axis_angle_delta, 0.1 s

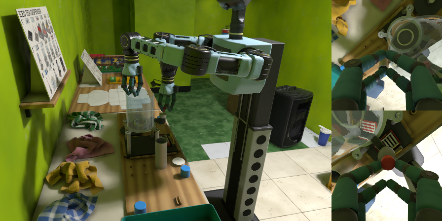R 372 -1 1009, 0 -1 -100, -65 -76 0, 19, tips 18 -15 130, 19 20 131, -19 6 127, -19 -7 127. L 541 45 1117, 0 1 -100, -66 -75 -1, 0, tips 18 5 130, 19 -8 131, -19 -8 130, -19 6 130. Base. Camera 640 1082 1484, -21 -89 -40, -97 23 2

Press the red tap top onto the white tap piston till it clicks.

right position: -0.1 0.0 0.9; gripper: 2.9; thumb: 0.0 -0.7 0.0; index: 0.0 0.5 0.0; middle: 0.0 1.1 0.1; ring: 0.0 -1.0 0.1
left position: -0.2 4.7 -1.6; rotation: 0.22 0.88 0.41 0.1; thumb: 0.0 -0.1 -0.1; index: 0.0 0.5 -0.2; middle: 0.0 0.4 -0.1; ring: 0.0 -0.3 -0.1
base: 0.0 0.0 0.0
